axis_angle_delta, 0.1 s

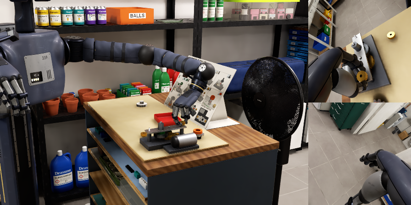R 454 -353 306, 0 0 -100, 100 0 0, 96, tips 15 -12 123, 21 106 124, 4 106 125, -13 107 122, -28 104 102. L 586 306 95, 0 2 -100, 35 94 1, 18, tips 14 -29 124, 24 -62 125, 6 -62 125, -10 -40 58, -21 -40 53. Base. Camera 1283 -883 590, -55 78 -29, 82 58 0

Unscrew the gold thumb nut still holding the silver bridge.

right position: 0.0 0.0 0.0; rotation: -0.97 -0.21 -0.16 0.1
left position: 0.0 0.1 0.0; rotation: -0.01 -0.02 1.00 28.8; gripper: 0.3; thumb: 0.2 -1.2 -0.3; index: -0.1 0.7 -0.2; middle: 0.0 0.7 -0.2; ring: -0.1 -0.1 -0.1; little: 0.0 0.0 0.0
base: 0.0 0.0 0.0
